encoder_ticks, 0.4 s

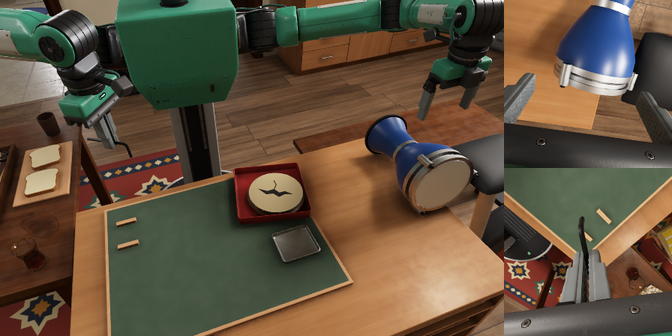R joints 128 41 -108 108 -60 89 2, 512 -162 335, 0 1 -100, 86 -50 -1, 4. L joints 117 72 -100 86 -84 107 19, 548 580 297, 0 0 -100, -10 99 0, 110. Torso joints 564. Base. Camera 1113 7 753, -72 14 -68, 23 97 -4
3506,2519,821,3277,1362,3059,2074,4,3382,2872,911,3023,1094,3264,2266,110,564,0,0,2048

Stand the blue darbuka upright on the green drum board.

3506,2519,821,3276,1362,3059,2073,0,3343,2979,906,3135,1068,3222,2271,110,564,0,0,2048
